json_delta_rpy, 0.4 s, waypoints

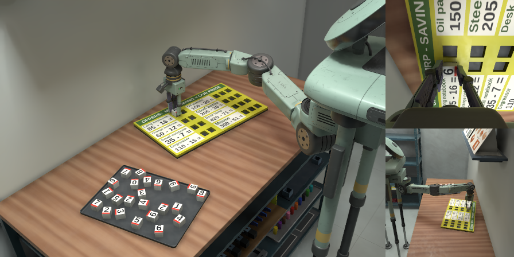R 894 -43 49, 1 0 -100, -99 17 -1, 30. Base. Camera -209 1060 1025, 55 -61 -57, -75 -65 -4

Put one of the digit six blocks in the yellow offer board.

{"arm": {"position": {"x": -0.3, "y": 0.2, "z": -9.9}, "rotation": {"roll": -0.1, "pitch": 0.5, "yaw": 0.1}, "grip": 0.21}, "base": {"forward": -0.6, "left": -0.2, "turn_left": 0.0}}
